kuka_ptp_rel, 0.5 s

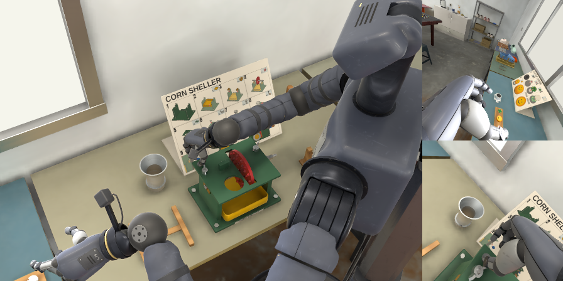R joints 31 19 -61 110 0 -102 79, 471 -62 971, 0 1 -100, 94 -35 0, 15, tips 17 27 123, 15 72 125, 6 43 74, -10 40 66, -22 39 60. L joints 3 61 3 128 13 -79 129, 537 440 1220, 83 -15 -53, -18 -98 0, 51, tips 15 -2 125, 15 -93 125, 6 -44 74, -10 -40 66, -22 -39 60. Torso joints 860. Base. Camera 65 708 2071, 27 -59 -76, -90 -43 1

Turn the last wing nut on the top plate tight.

R: PTP_REL {A1 0.01, A2 -0.04, A3 -0.03, A4 0.01, A5 -0.03, A6 -0.05, A7 0.01}
R: GRIP(21.2)
R: SET_thumb({thumb_x -1.2, thumb_y -5.1, thumb_z 0.8})
L: PTP_REL {A1 -0.14, A2 0.02, A3 0.14, A4 0.00, A5 0.04, A6 0.07, A7 0.01}
L: GRIP(51.5)
